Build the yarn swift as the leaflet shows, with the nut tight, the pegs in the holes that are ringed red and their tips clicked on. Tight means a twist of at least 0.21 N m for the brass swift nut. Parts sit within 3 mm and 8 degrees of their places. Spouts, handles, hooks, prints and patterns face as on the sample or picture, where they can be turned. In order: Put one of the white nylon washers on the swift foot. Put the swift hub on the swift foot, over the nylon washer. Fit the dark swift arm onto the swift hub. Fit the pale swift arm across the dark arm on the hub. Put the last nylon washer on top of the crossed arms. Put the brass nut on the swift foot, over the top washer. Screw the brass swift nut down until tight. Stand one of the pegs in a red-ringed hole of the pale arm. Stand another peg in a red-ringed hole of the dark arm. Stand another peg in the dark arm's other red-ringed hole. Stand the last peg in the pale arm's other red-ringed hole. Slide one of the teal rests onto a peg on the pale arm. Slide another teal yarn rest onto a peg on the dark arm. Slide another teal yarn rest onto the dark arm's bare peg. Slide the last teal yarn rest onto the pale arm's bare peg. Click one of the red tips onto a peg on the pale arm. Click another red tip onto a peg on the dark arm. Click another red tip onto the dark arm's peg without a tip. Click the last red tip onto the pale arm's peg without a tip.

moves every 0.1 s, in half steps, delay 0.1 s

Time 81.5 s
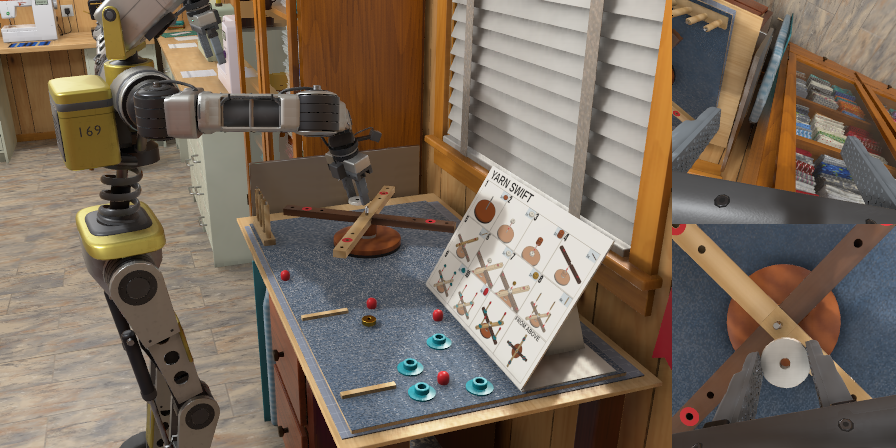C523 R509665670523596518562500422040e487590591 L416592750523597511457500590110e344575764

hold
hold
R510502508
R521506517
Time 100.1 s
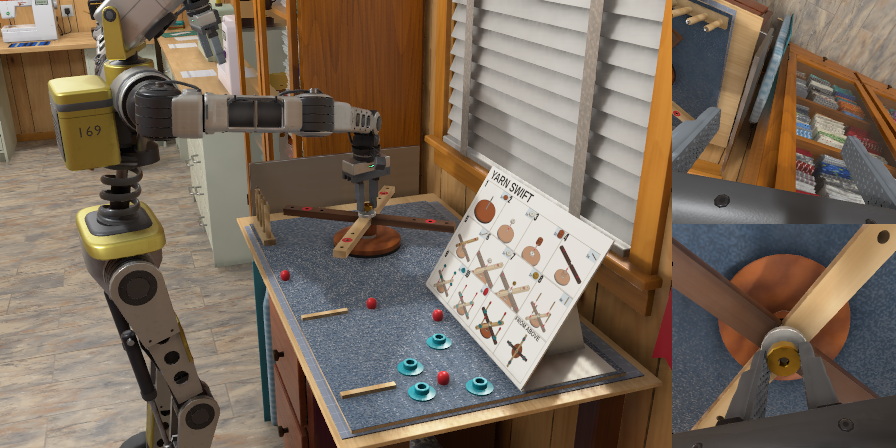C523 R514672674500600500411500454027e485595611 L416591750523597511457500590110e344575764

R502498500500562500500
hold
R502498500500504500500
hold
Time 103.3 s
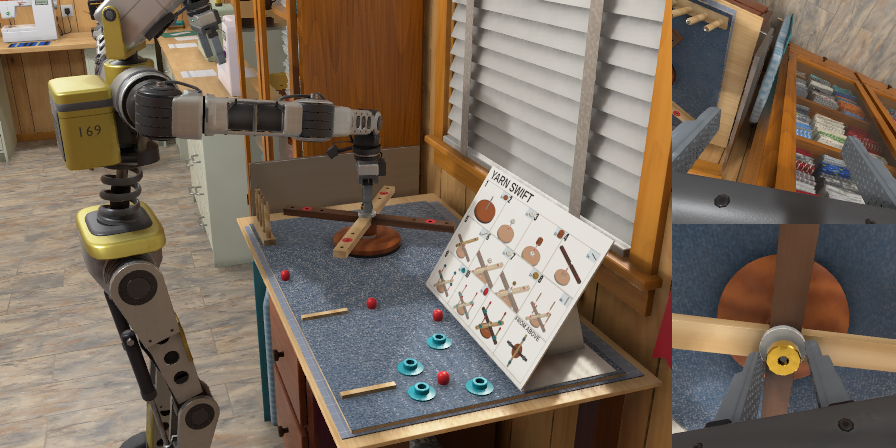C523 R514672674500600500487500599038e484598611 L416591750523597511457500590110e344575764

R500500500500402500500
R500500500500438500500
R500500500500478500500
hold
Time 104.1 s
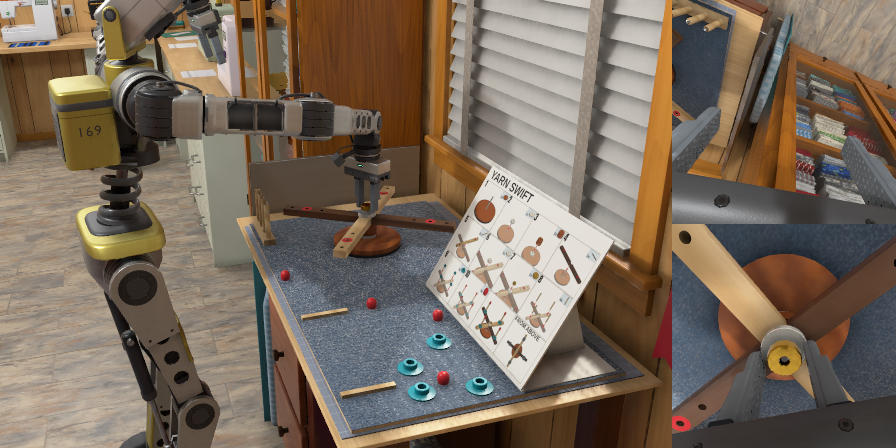C523 R514672674500600500430500571027e484598611 L416591750523597511457500590110e344575764

R500500500500602500500
R500500500500604500500
R500500500500604500500
R500500500500606500500
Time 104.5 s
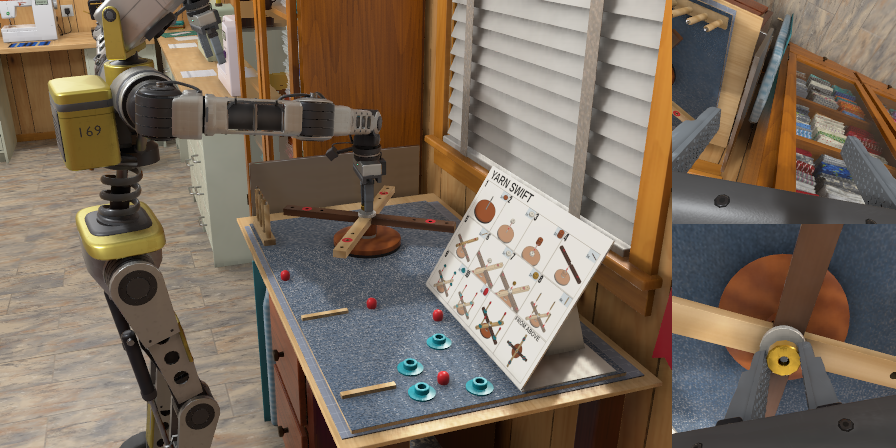C523 R514672674500600500491500600027e484598611 L416591750523597511457500591110e344575764

R500500500500606500500
R500500500500606500500
R500500500500606500500
R500500500500606500500e500490502
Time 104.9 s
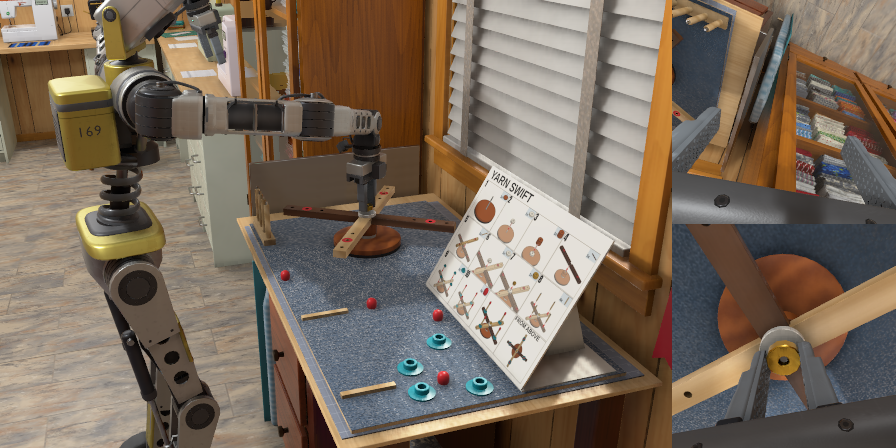C523 R514672674500600500564500576027e484598611 L416591750523597511457500591110e344575764

R502500502500604500500
R502500502500604500500
R502500502500606500500
R502500502500606500500
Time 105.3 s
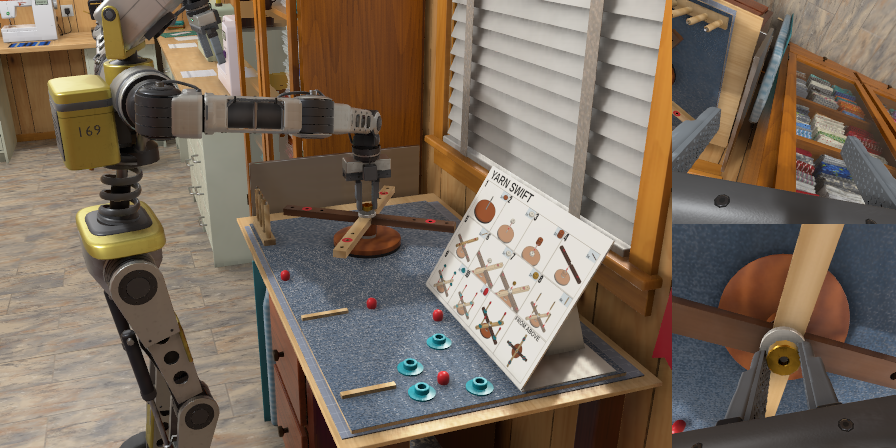C523 R514672674500600500600500509027e484597611 L415591750523597511457500591110e344575764

R502498502502606500500
R502498502502606500500
R502498502500606500500
R502498502500604500500
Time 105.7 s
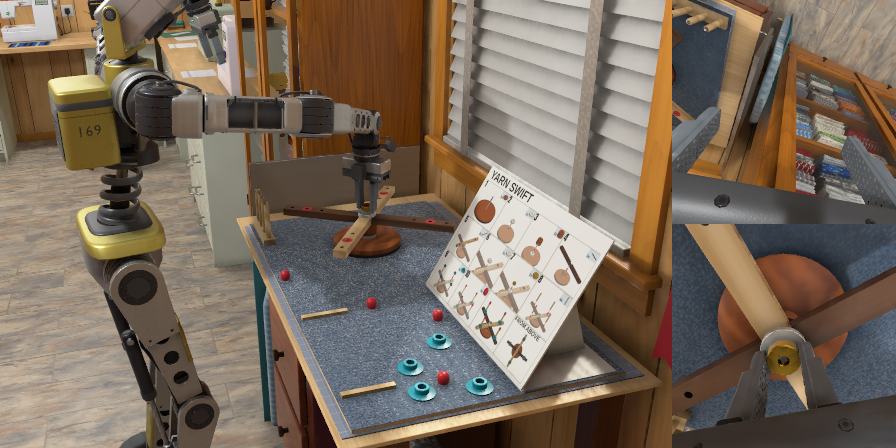C523 R513672674500600500576500435027e484597611 L416592750523597511457500590110e344575764

R504498502502604500500
R504498500502606500500
R504498500500606500500
R504498500500606500500
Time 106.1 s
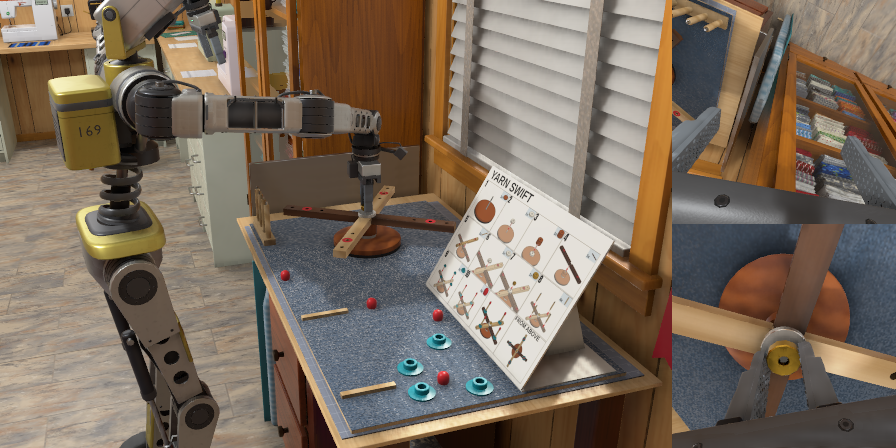C523 R513672674500600500509500400027e484597611 L416591750523597511457500590110e344575764

R504498500500606500500
R504498500500606500500
R504498500500606498500e500488500
R504498500500606500500
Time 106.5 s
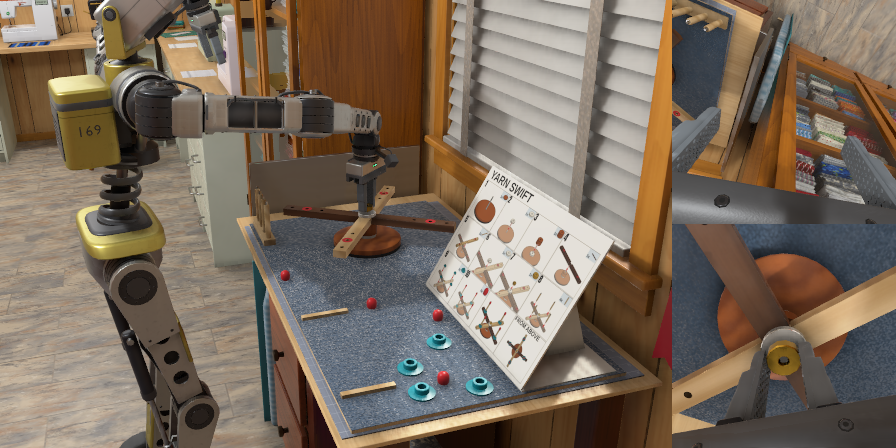C523 R513672674500600500436500424027e484596611 L416591750523597511457500590110e344575764

R504498498500606500500
R502498498500598500500
R502498498500562500500
hold
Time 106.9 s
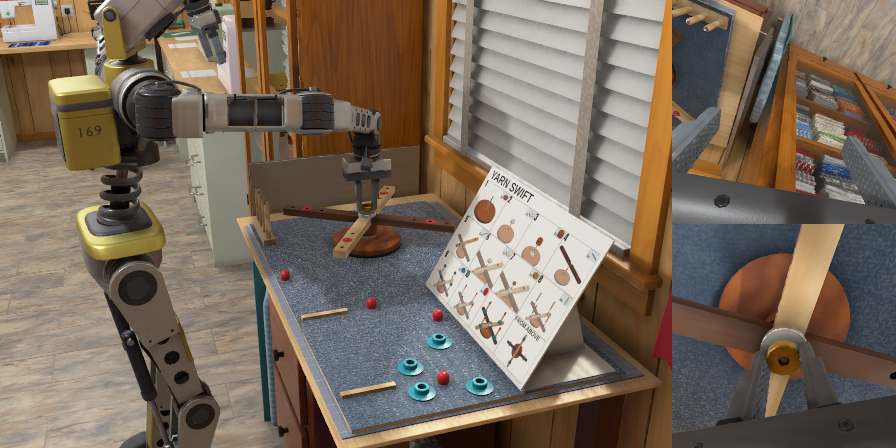C523 R514672674500600500401500490027e485595612 L416591750523597511457500590110e344575764

hold
hold
R502498498500456500511
R502498498500412500500
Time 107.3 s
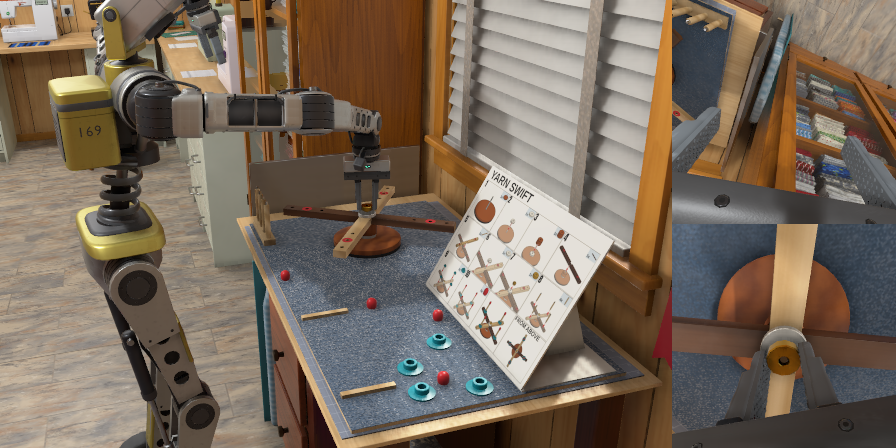C523 R514672674500600500400500500027e485595612 L416591750523597511457500590110e344575764

R500498500500396500500
R500500502500396500500
R500500500500394498500
R500502500500394498500
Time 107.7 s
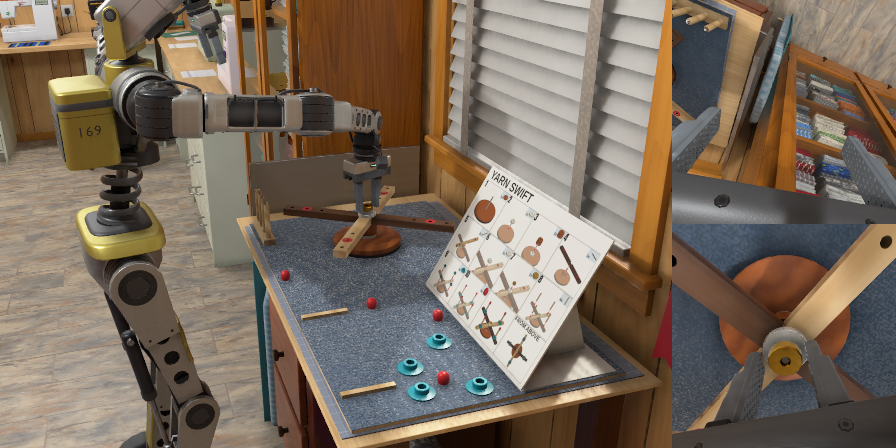C523 R514672674500600500424500435038e484596612 L416591750523597511457500591110e344575764

R500500500500396500500
R500500500500396500500
R500500500500394500500
R500500500500394500500
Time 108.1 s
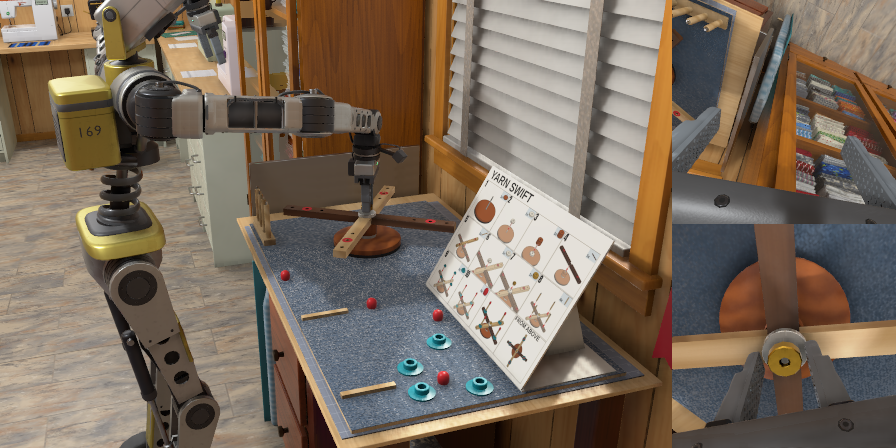C523 R514672674500600500492500400038e485596611 L416591750523597511457500590110e344575764

R500500500500394500500
R498500500500396500500
R500500500500396500500
R500500500500394500500
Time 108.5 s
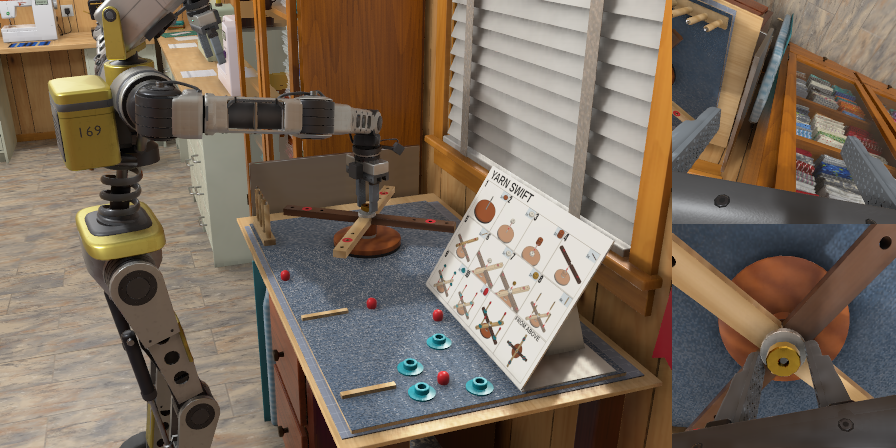C523 R514672674500600500565500424038e484597611 L416591750523597511457500590110e344575764

R500500500500394500500
R500500500500396500500
R500500500500396500500
R500500500500394500500
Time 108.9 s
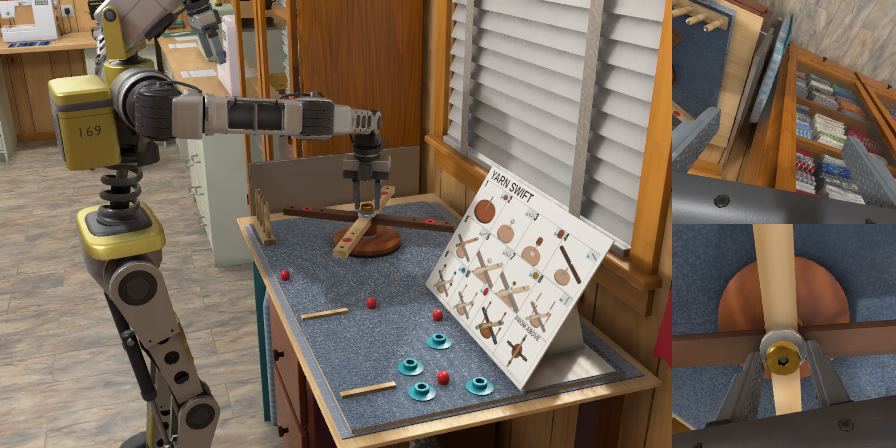C523 R514672674500600500600500492038e484598611 L416591750523597511457500590110e344575764

R500500500500394500500
R500500500500396500500
R500500500500396500500e500494500
R500500500500394500500
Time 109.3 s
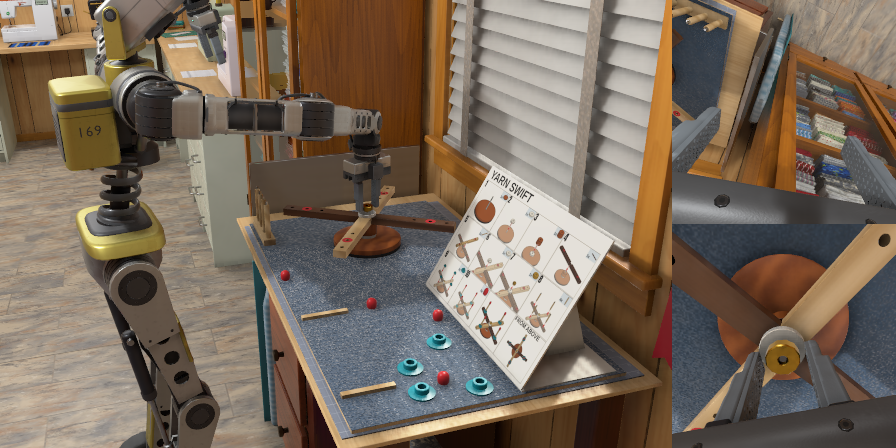C523 R514672674500600500576500565038e484598611 L416591750523597511457500590110e344575764

R500500500500394500500
R500500500500396500500
R500500500500396500500
R500500500500394500500
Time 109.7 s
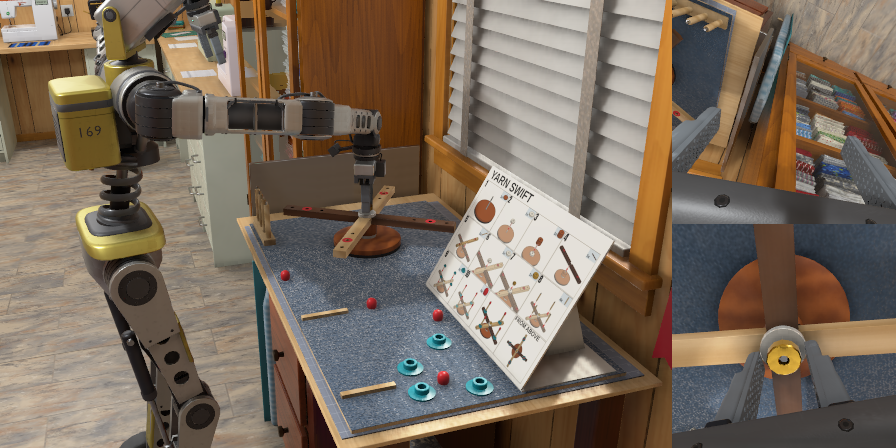C523 R514672674500600500508500600038e484597611 L416591750523597511457500590110e344575764

R500500500500394500500
R500500500500402500500
R500500500500438500500
hold
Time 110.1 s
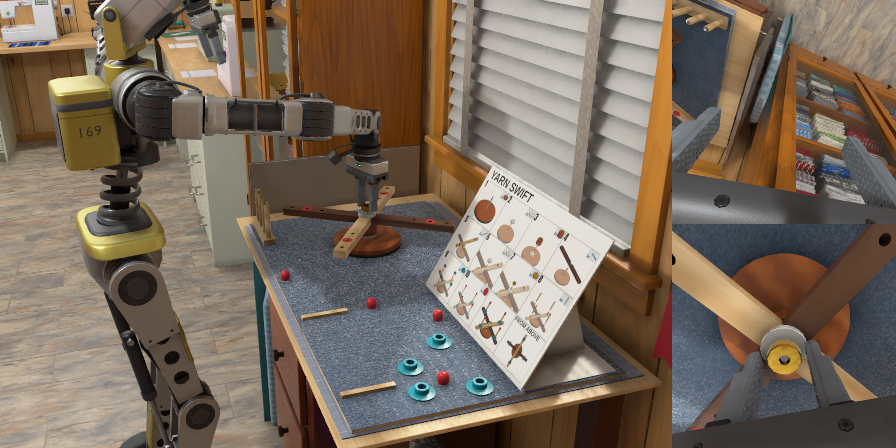C523 R514672674500600500436500577038e484598611 L416591750523597511457500590110e344575764

hold
hold
R500500500500544500462
R500500500500588500500
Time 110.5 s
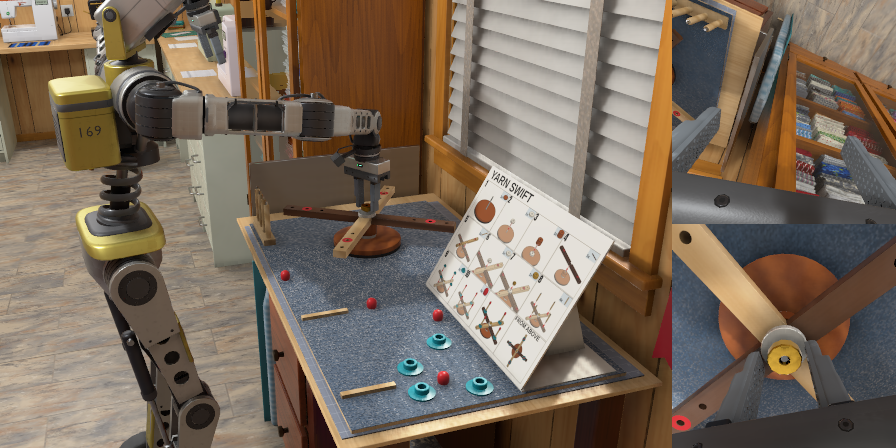C523 R514672674500600500429500570038e484598611 L416591750523597511457500590110e344575764

R502500500500604500500
R500500500500604500500
R500500500500604500500
R500500500500606500500
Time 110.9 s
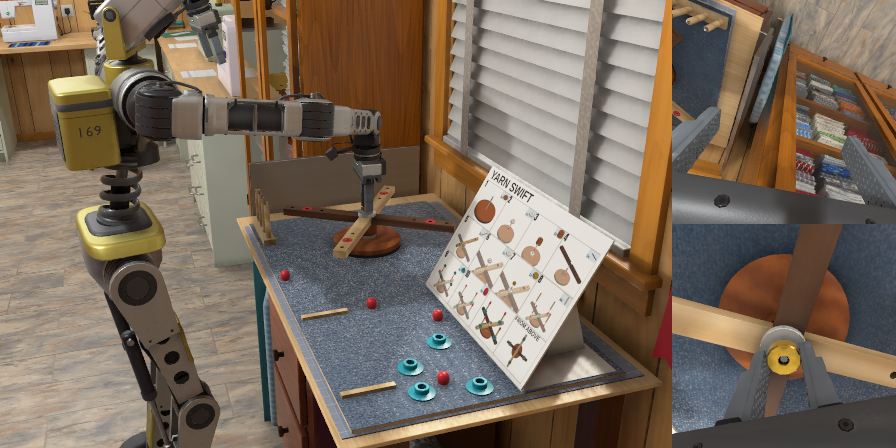C523 R514672674500600500492500600028e484598611 L416591750523597511457500590110e344575764

R500500500500606500500e500492502
R500500500500606500500
R500500500500604500500
R502500500500604500500
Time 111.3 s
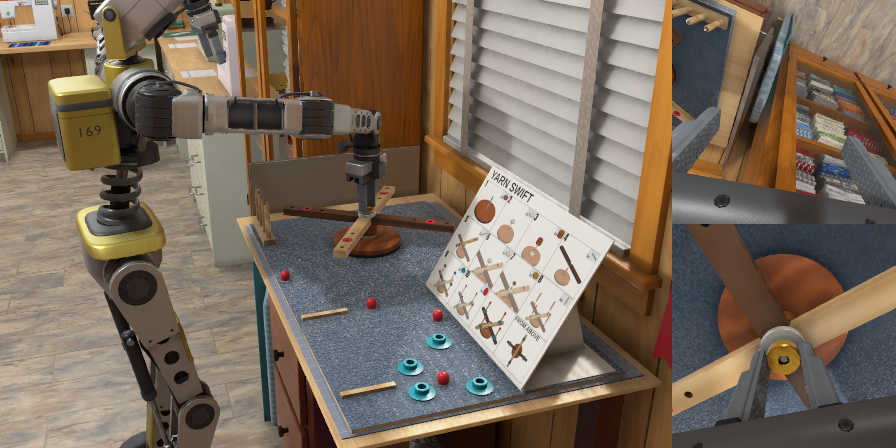C523 R514672674500600500565500576028e484597611 L416591750523597511457500591110e344575764

R502500500500606500500
R502500502500606500500
R502500502500606500500
R502500502502606500500
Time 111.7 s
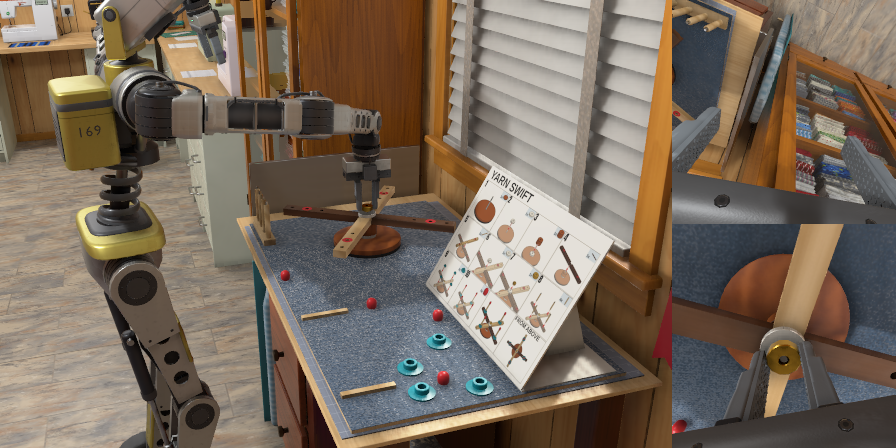C523 R514672674500600500600500508028e484597611 L415591750523597511457500590110e344575764

R502500502502604500500
R502500502500604500500
R502500502500606500500
R502500502502606500500
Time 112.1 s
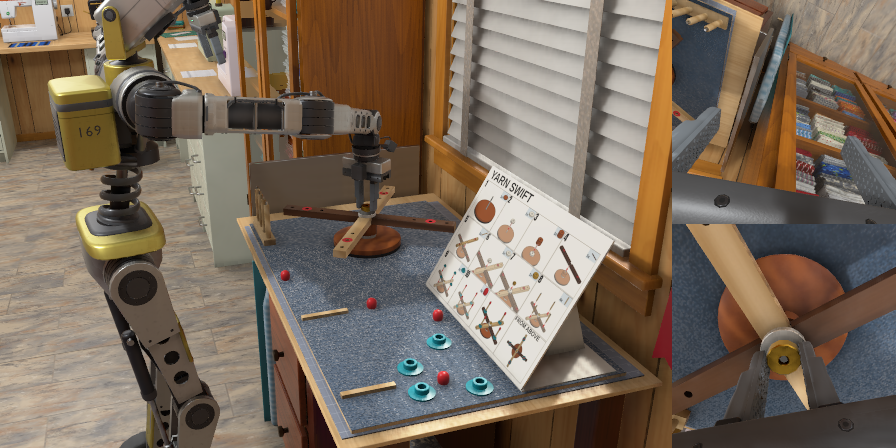C523 R513672674500600500577500436028e484597611 L416591750523597511457500590110e344575764

R502500500502606500500e502492498
R504500500500606500500
R504500500500604500500
R504500500500604498500
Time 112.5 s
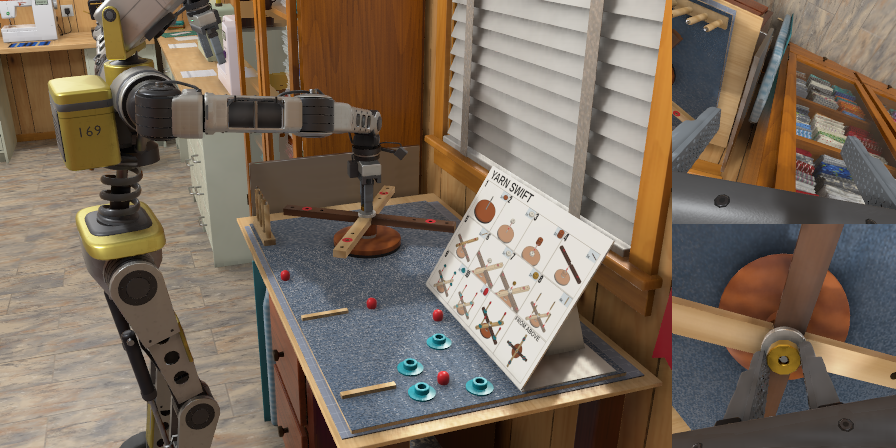C523 R513672674499600500508500400028e484596611 L416591750523597511457500590110e344575764

R504498500500606498500
R504498500500606500500
R504498500500606500500
R502498500500606500500
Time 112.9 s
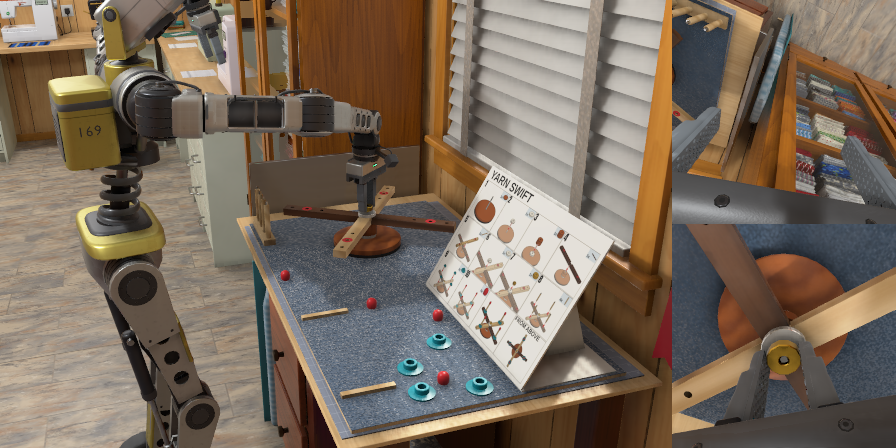C523 R513672674500600500436500423028e485596611 L416591750523597511457500590110e344575764

R502498500500606500500
R502498498500598500500
R502498498500562500500
hold
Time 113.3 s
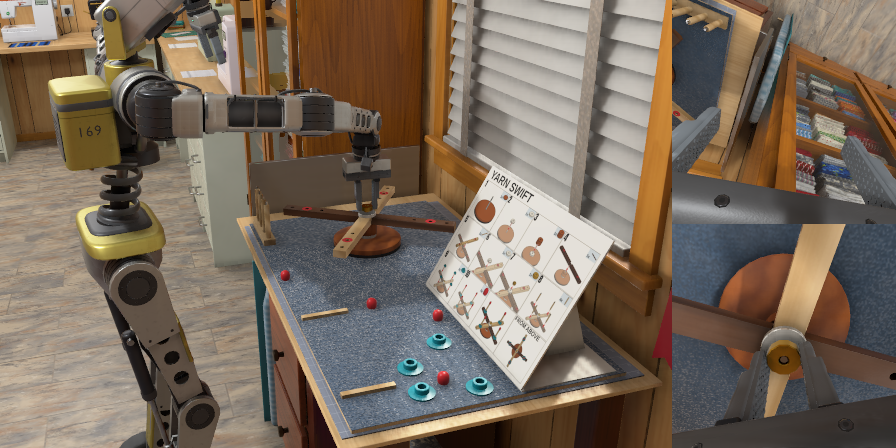C523 R514672674500600500401500489028e485596611 L416591750523597511457500590110e344575764

hold
hold
R502498500498456500510
R502498500498412500500
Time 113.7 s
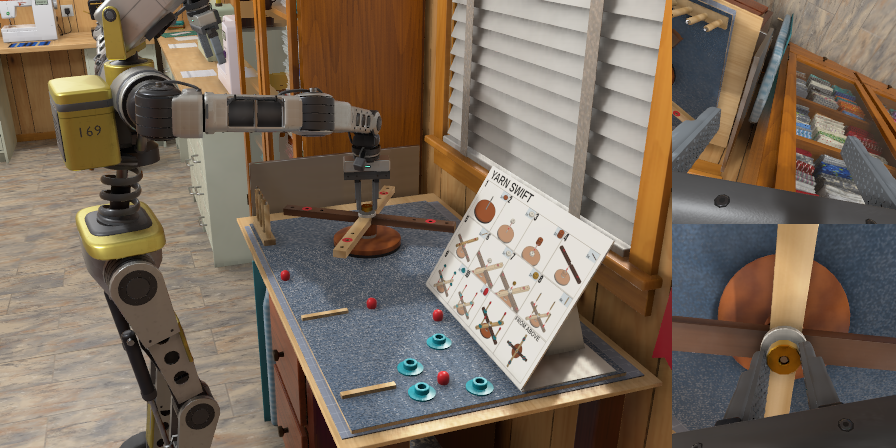C523 R514672674500600500400500499028e485596611 L416591750523597511457500590110e344575764

R500500500500396500500
R498502500500394500500
R500500500500394500500
R500500500500394500500
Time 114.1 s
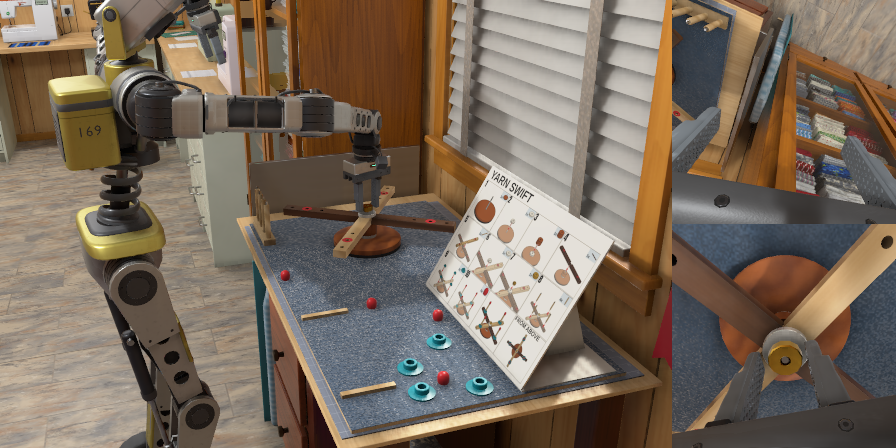C523 R514672674500600500424500434038e484596612 L416591750523597511457500591110e344575764

R500500500500396500500
R500500500500396500500
R500500500500394500500
R500500498500394500500
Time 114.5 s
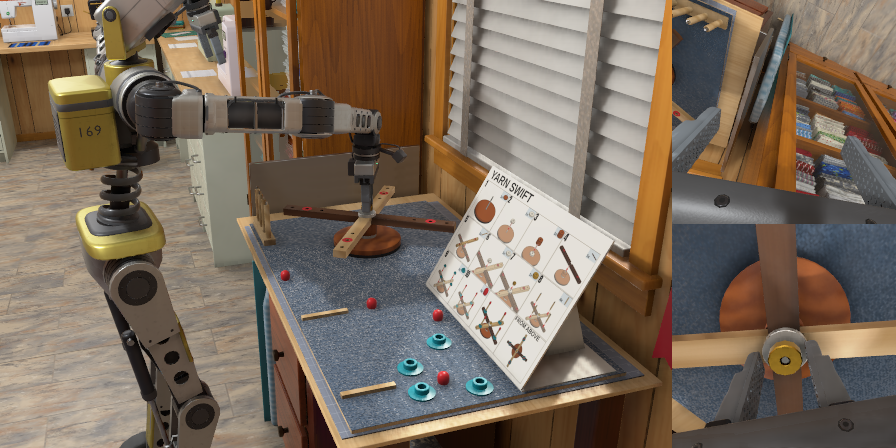C523 R514672674500600500493500400038e484597611 L416591750523597511457500590110e344575764

R500500500500396500500e500496500
R500500500500396500500
R500500500500394500500
R500500500500394500500
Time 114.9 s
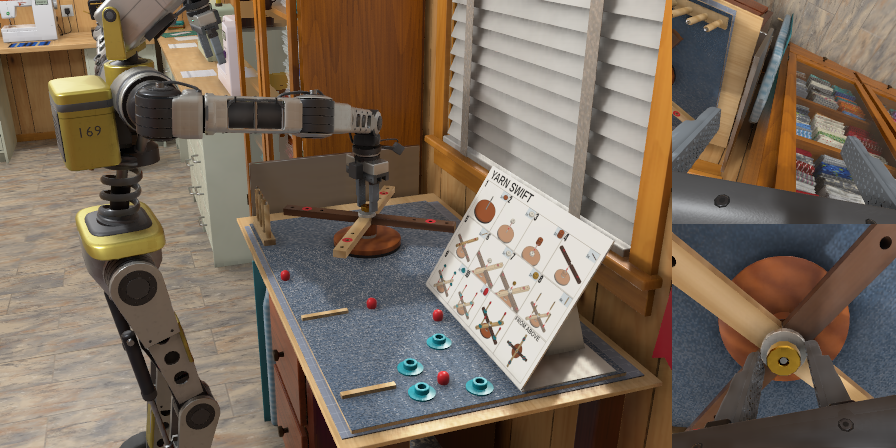C523 R514672674500600500565500424038e484596611 L416592750523597511457500590110e344575764

R500500500500396500500
R500500500500396500500
R500500500500394500500
R500500500500394500500
